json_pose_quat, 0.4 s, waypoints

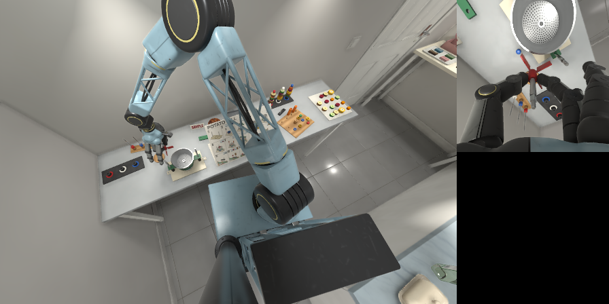R 505 460 213, 0 0 -100, -90 43 0, 13, tips 0 -20 175, 30 99 175, 0 16 178, -30 96 176. Base. Camera 1 189 983, 44 -10 -89, -22 -97 0
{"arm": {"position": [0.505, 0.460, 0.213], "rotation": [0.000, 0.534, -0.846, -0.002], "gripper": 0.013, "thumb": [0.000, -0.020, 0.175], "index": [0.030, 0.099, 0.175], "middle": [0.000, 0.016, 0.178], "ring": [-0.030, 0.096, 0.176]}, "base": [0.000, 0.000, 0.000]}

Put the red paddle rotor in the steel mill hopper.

{"arm": {"position": [0.451, 0.388, 0.191], "rotation": [0.002, 0.562, -0.827, -0.003], "gripper": 0.000, "thumb": [0.000, -0.009, 0.171], "middle": [0.000, 0.001, 0.171], "ring": [-0.030, 0.095, 0.176]}}
